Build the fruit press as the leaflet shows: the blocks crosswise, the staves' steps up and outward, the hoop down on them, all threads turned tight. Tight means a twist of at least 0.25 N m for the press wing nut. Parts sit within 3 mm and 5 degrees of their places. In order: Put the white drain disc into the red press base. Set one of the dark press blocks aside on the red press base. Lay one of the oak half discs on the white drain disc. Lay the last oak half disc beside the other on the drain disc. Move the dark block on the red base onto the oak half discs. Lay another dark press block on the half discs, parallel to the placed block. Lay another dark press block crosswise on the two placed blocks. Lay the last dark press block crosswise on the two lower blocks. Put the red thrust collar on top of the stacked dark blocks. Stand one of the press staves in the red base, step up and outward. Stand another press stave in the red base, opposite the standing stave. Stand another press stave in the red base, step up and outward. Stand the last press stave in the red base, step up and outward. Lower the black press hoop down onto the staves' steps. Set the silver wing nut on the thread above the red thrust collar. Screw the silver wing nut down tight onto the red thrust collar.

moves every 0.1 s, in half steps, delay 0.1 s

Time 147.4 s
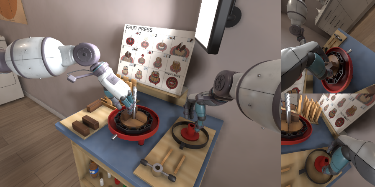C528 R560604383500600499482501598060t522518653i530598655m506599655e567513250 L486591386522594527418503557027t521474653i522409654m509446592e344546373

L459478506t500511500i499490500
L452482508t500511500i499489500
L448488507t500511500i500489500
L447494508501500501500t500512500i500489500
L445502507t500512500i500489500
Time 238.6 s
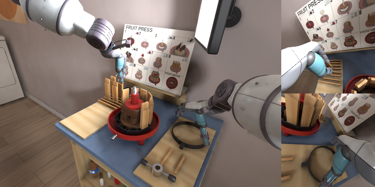C528 R559613382500600499464501593119t522462636i530653637m506653638e563521253 L478578435512599503478506403008t521462653i523421655m509446592e358478392

L458524546500532497500
L472516528500518497500
L488508513501508499500
hold
hold
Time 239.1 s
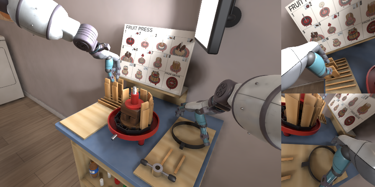C528 R559613382500600499465501593119t522462636i530653637m506653638e563521253 L470583444513599500458506409008t521462653i523421655m509446592e350481390

hold
L500514500
L500526500
L500532500
L500526503t500499500i500502500
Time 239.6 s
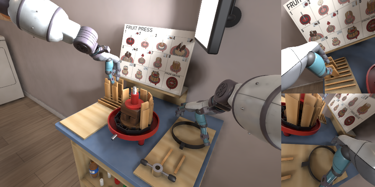C528 R559613382500600499464501593119t522462636i530653637m506653638e563521253 L470587444513599500458506409008t521462653i523421655m509446592e351484391

L500516503t500496500i501506500
L500506500
Lt500496500i501506500
Lt500496500i500506500
Lt500496500i500505500
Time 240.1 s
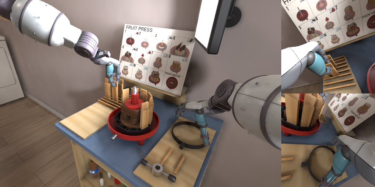C528 R559613382500600499465501593119t522462636i530653637m506653638e563521253 L470590444513599501458506409000t521458653i524428655m509446592e352485391

Lt500496500i501506500
Lt500498499i501504498
Lt501492497i502511496m500500498
Lt502485494i503516493m500501496
L500496500t502483494i503516493
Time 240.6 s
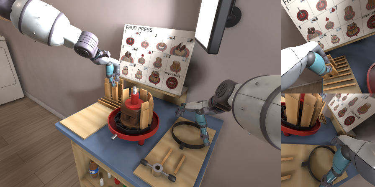C528 R559613382500600499465501593119t522462636i530653637m506653638e563521253 L470590444513599500458506409000t522455653i525432655m509446590e352485391

L500484500i503517494m500500496
L500472494i502516494m500500496e493482499
L496456469499494499500m500500496e481476497
L492448438500488500500m500500496e471478493
L490450410500484500500e470482491
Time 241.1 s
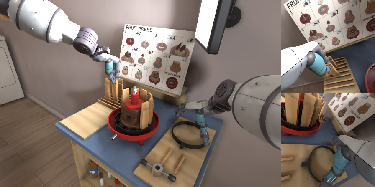C528 R559613382499600499464501593119t522462636i530653637m506653638e564521253 L469581437514599501462506408000t521455652i525433655m509447584e347481390

L492454393499482501500m500500496e481484494
L499464383499480501500e499488499
L507468382499480501500e516488504
L516472382499480501500t503484495m500498498e536488508
L523474383497482503500e557488512
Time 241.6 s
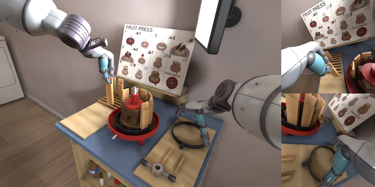C528 R559613382500600499465501593119t522462636i530653637m506653638e564521253 L469571410515599503478507403000t521455652i525433655m509447580e348478390

L533476384497482503500e577488514
L542480386500480503500e601490514
L559486394500476503500e629496513
L576494405499474501500e653502507
L593500425499470501500e664508498
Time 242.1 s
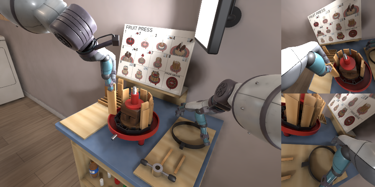C528 R559613382500600499465501593119t522462636i530653637m506653638e563521253 L480566381514599506498506400000t521455652i525433655m509445579e376476393

L595506446500468503500e658516487
L574518473500476503500e615520484
L543534491499486501500e567526488
L517532502499492499500
L503518503
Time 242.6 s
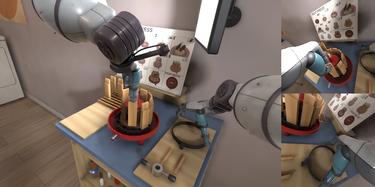C528 R559614382499600499465501593119t522462636i530653637m506653638e564521253 L499571371511599508519506402000t521455652i525433655m509445579e402482390

L500506503
hold
hold
hold
L500502500501498501500
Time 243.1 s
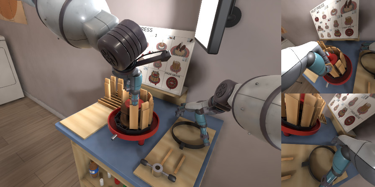C528 R559613382500600499465501593119t522462636i530653637m506653638e564521253 L499572371511599508520506402000t521455652i525433655m509445579e402483390

L501502499503496503500
L501502499503496503500
L501502499
L500504500
L500506500
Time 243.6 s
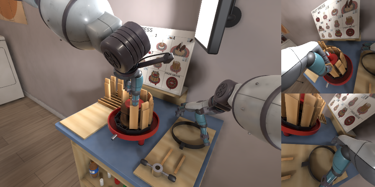C528 R559613382500600499465501593119t522462636i530653637m506653638e564521253 L499573371510599510522508403000t521455652i525433655m509445579e404483390

L499506501t504484495
L500508500
L500510500
L500510500
hold
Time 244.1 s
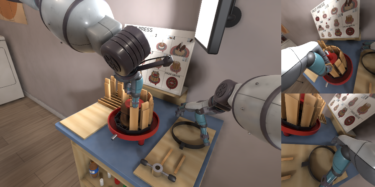C528 R559613382500600499465501593119t522462636i530653637m506653638e564521253 L499575371510599510522508403000t522455653i525433655m509445579e404485390

hold
L500500500
hold
L500502500
L500508500499502499500
L499516501
L497520503499502499500e497504500
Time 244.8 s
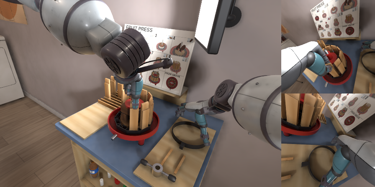C528 R559613382500600499465501593119t522462636i530653637m506653638e564521253 L499577371510599509521507402000t522455653i525433655m509445579e404486390

L499518501499502499500t503487496i502512495
L500510500t501496499i501504499
Lt500501500i500499500
hold
Lt500501500
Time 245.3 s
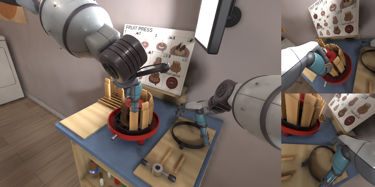C528 R559613382500600499465501593119t522462636i530653637m506653638e563521253 L499580372511599509520506402000t521456653i525431655m509445579e404487390

Lt500501500i500499500
Lt500503500i499497500
Lt501506500i499492500m500501504
Lt500505500
Lt500502500m500501509
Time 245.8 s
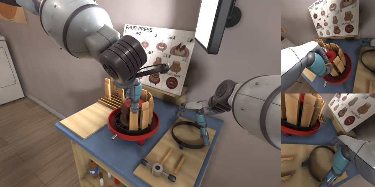C528 R559613382500600499465501593119t522462636i530653637m506653638e563521253 L499580372511599508520506402005t522461653i524426655m509445581e404487390

L500498500t500499500m500500506
L499486501500502500500
L495470506500504500500t500500501i500499500m500500503
L476454524500512503500m500500503
L457448547502520504500i499499500e420452513
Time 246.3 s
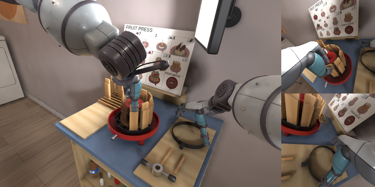C528 R559613382499600499465501593119t522462636i530653637m506653638e563521253 L498576373511599508518506402007t522462653i524422655m509446589e399483391

L448456575502524504500m500500503e399452513
L450470596502524504500e393466508
L458486611500520503500e400482503
L468498615500518503500e416492499
L474514614500518503500e431504499
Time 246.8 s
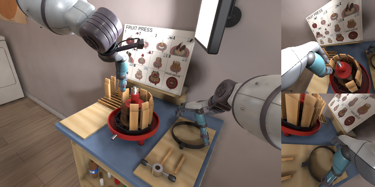C528 R559613382500600499465501593119t522462636i530653637m506653638e563521253 L485568400508599507495508400008t522462654i523422655m509446592e373475393

L478516616503520503500e442506498
L478522616503522503500e453508498
L481528616500522503500e462512497
L484532615500522503500e474516498
L484538613503524503500e484516499
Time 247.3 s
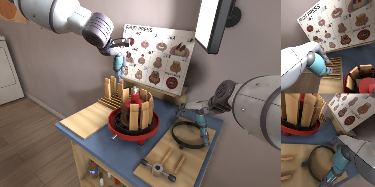C528 R559613382500600499465501593119t522462636i530653637m506653638e564521253 L480573428505600506477507403008t522462654i523421655m509446592e362477392

L488544602503524503500e496520502
L493538591503522503500e501518501
L496528567501518501500e507514501
L498520544503512500500e507510501
L500512521
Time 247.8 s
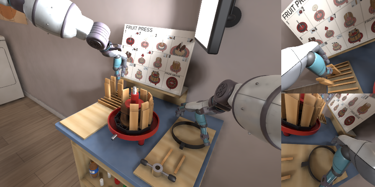C528 R559613382500600499465501593119t522462636i530653637m506653638e563521253 L477582452503600507458507410008t522462654i523421655m509446592e363481392

hold
hold
hold
L500514500
L500526500
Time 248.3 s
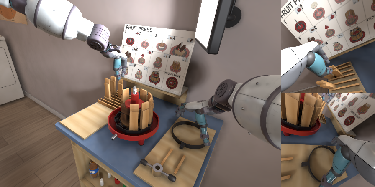C528 R559613382500600499465501593119t522462636i530653637m506653638e563521253 L477584453503600508457508410008t522462654i523421655m509446592e363482393

L500530500
L500526500t500496500i501503500
L500516500t500493500i501506500
hold
Lt500494500i501506500
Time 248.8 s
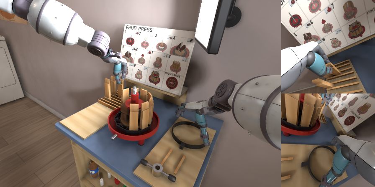C528 R559613382500600499465501593119t522462636i530653637m506653638e564521253 L477590453503600508457508410001t522457654i524425655m509446592e364485393

Lt500494499i501506500
Lt499494499i500506500
Lt500495498i500505498
Lt501489496i501511495m500500497
Lt502483494i503517493m500501496
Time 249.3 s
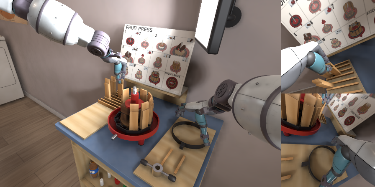C528 R559613382500600499465501593119t522462636i530653637m506653638e564521253 L477589453503600508457508410000t521453653i524429655m509446592e364485393

Lt502482494i503518493m500500496
L500496500m500500496
L500486500m500500496
L500474494m500500496
L497460470m500500496e481474497
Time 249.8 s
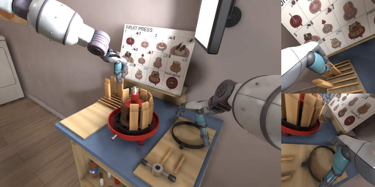C528 R559613382500600499465501593119t522462636i530653637m506653638e564521253 L477588453504600508457508410000t521452653i524430655m509446586e363484393

L495452444e470468494
L492452414t503483494m500500496e464472495
L491460394e464480495
L492468387e470484494
L496466386m500498498e478482494
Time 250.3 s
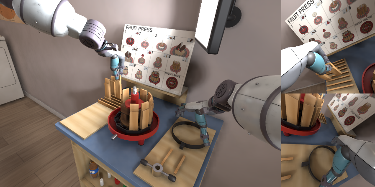C528 R559614382499600499464501593119t522462636i530653637m506653638e564521253 L475576433504600508457509410000t521452653i524430655m509446580e354477391

L496468386e486484495
L498472384e494486497
L500474384e503488500
L505476385e517488502
L520484386e543488507
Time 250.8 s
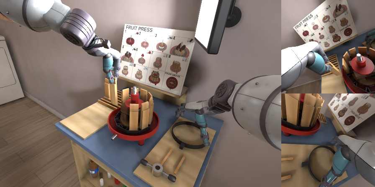C528 R559613382500600499465501593119t522462636i530653637m506653638e563521253 L474567399504600508458509410000t521452653i524430655m509444578e353474390

L536490389e567490510
L554498403e588494510
L560506419e595500508
L552522450e578508506
L534534477497500500500e551518503
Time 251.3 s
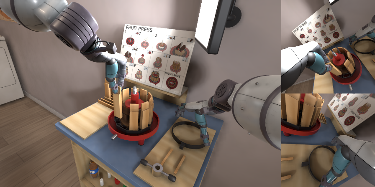C528 R559613382499600499465501593119t522462636i530653637m506653638e563521253 L486566376504600508457509410000t521452653i524430655m509444578e374474393

L515530495e523516502
L503516503
L499508501
hold
hold
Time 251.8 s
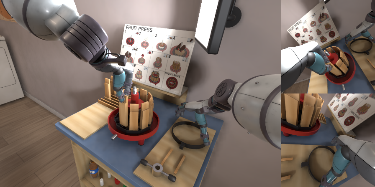C528 R559613382500600499464501593119t522462636i530653637m506653638e563521253 L489572375504600507458508410000t521452653i524430655m509444578e377476393

hold
hold
hold
L499500499499498501500
L499502499499496501500
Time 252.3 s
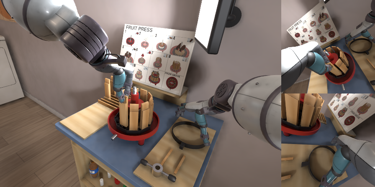C528 R559613382500600499465501593119t522462636i530653637m506653638e563521253 L489572375503600506458507409000t521452653i524430655m509444578e378476393

L501502499500496503500
L501502499500496503500
hold
hold
L499500499
hold
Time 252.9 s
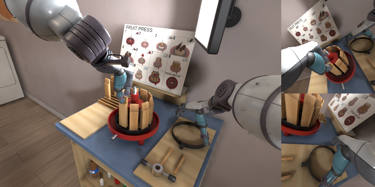C528 R559613382500600499465501593119t522462636i530653637m506653638e563521253 L489573374502600506460507408000t521452653i524430655m509444578e379476393

L500500500t504483494
hold
hold
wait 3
L500502500
L500504500
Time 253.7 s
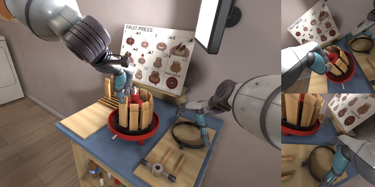C528 R559613382500600499465501593119t522462636i530653637m506653638e563521253 L489573374502600506460507408000t521452653i524430655m509444578e379477393

L500506500
L500506500
L500508500
L500510500
L500510500
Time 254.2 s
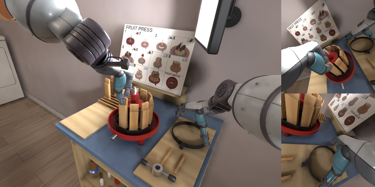C528 R559613382500600499465501593119t522462636i530653637m506653638e563521253 L489575374502600506460507408000t521452653i524430655m509444578e380478393

hold
hold
hold
L500506500500502500500
L500514500500504500500
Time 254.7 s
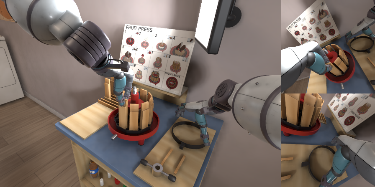C528 R559613382500600499465501593119t522462636i530653637m506653638e563521253 L489576374502600506459507409000t521452653i524430655m509444578e380479393

L499518501
L500516500500502500500t503488496i502513495e501502501
L499510499t501496499i501505499
L500504500500502500500t500501500i500499500
hold
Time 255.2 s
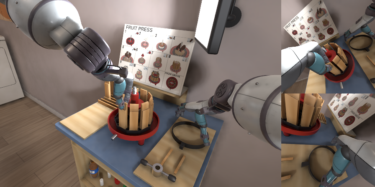C528 R559613382500600499465501593119t522462636i530653637m506653638e564521253 L489579374502600506458507410000t521453653i524429655m509444578e380480393

L500502500t500501500i500499500
hold
L500500500t500503500i499497500
Lt500507499i499494499m500502503
Lt500507500m500500505
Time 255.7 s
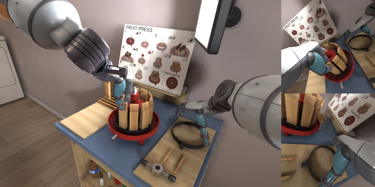C528 R559613382500600499465501593119t522462636i530653637m506653638e564521253 L489579374502600506458506410004t521458653i524424655m509445580e380480393

Lt501504500i500498500m500501510
L500498500t500501500
L499486501m499499505
L495472509t500502500i500499500m499500503
L479466529m500500503e457476499
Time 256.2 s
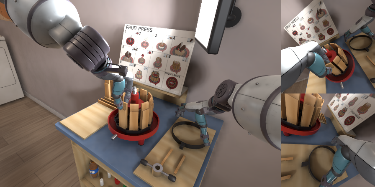C528 R559613382500600499465501593119t522462636i530653637m506653638e564521253 L488576375502600506457507410007t521461653i524423655m508445589e378478393

L463468555e432476497
L453476581501500499500m500500502e418484495
L451492598e416494494
L457506607e426504492
L465512609e440508491
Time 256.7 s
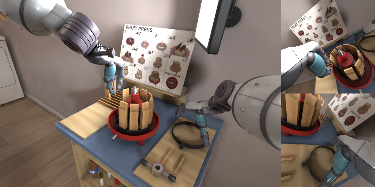C528 R559613382500600499465501593119t522462636i530653637m506653638e564521253 L476572400502600507457507410009t521462653i524422655m508446592e358475392

L467516608e450508492
L465522606e457510493
L464520608e464510495
L465516609e470508494
L464520608501498499500e477510495
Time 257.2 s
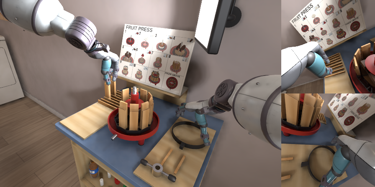C528 R559613382500600499465501593119t522462636i530653637m506653638e564521253 L466578430502600506457507410009t521462653i524422655m508446592e348478390

L464520605e484508496
L467522595501500499500e489510498
L470522581e493512499
L478516556503500497500e494510500
L486510533e497506500
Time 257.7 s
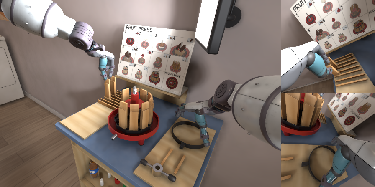C528 R559613382500600499465501593119t522462636i530653637m506653638e564521253 L459583451504600507458508410009t521462653i524422655m508446592e346480389

L492508512
hold
L501502499500500500500
hold
hold
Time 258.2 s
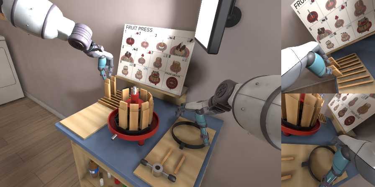C528 R559613382500600499465501593119t522462636i530653637m506653638e564521253 L458583452504600507458508410009t521462653i524422655m508446592e346481389

L500512500
L500524500
L501532501
L501526501500502500500t500499500i500502500
L500518500t500496500i500505500
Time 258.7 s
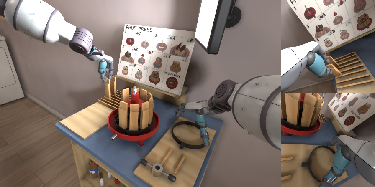C528 R559613382500600499465501593119t522462636i530653637m506653638e564521253 L458590452504600507457508410008t521462653i524423655m508446592e347483390

hold
Lt500496500i501505500
Lt500496500i501505500
Lt500496500i501505500
Lt500496500i500505500
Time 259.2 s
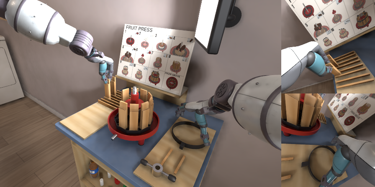C528 R559613382500600499465501593119t522462636i530653637m506653638e564521253 L458590452504600507457508410000t522456653i525430655m508446592e347484390

Lt500501500i500503500
Lt500495498i501507497m500500499
Lt501488496i502512495m500501496
L500498500t502482494i503516494
L500486500i503515494m500500496
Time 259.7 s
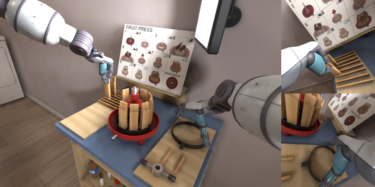C528 R559613382500600499465501593119t522462636i530653637m506653638e564521253 L458589452504600507457508410000t521455653i525432655m508446589e347484390

L501472496500502500500m500500496
L507458471500510500500i502516494m500500496e474494493
L514450440500522500500m500500496e461494489
L519452414500532500500e460486488
L524456397500536500500m500500496e467480489
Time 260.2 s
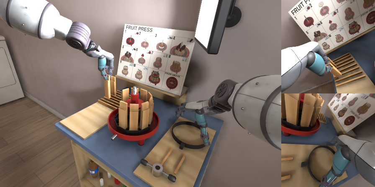C528 R559613382499600499464501593119t522462636i530653637m506653638e564521253 L461579441505600507444508417000t521455653i525432655m508446583e340481388

L526460391499536501500e474480490
L530466390497534500500m500499497e480482492
L535470388497530500500e494484497
L537478388497526500500e504488501
L542478389499522499500m500499499e517488505
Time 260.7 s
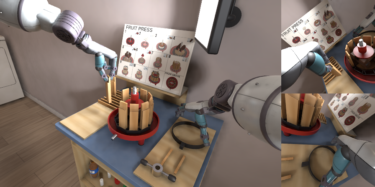C528 R559613382500600499465501593119t522462636i530653637m506653638e564521253 L471569408507600505422509438000t521455653i525433655m508445580e337477387

L543482390497520500500e529488507
L543492393499520501500e536492511
L543494406500520500500e539494511
L532514432497514500500e539504511
L527526462497508500500
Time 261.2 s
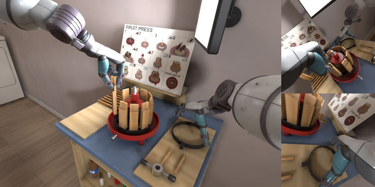C528 R559613382500600499465501594119t522462636i530653637m506653638e564521253 L481569384507600504413508451000t521455653i525433655m508444579e346476389

L513526485
L504518498
L500508503
hold
hold
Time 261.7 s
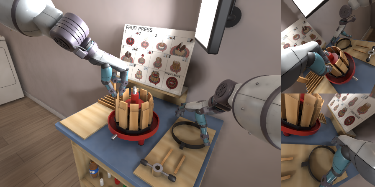C528 R559613382500600499465501593119t522462636i530653637m506653638e564521253 L482572383507600503413508452000t521455653i525433655m508444579e349478390

hold
L501502499500498500500
L500502497500494500500
hold
L500502500
L500504500
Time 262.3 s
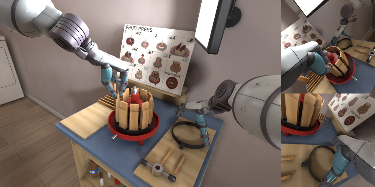C528 R559613382500600499465501593119t522462636i530653637m506653638e564521253 L482572383507600503414508450000t521455653i525433655m508444579e349479390

L500506500
L500506500
L500508500
L500510500
L500510500
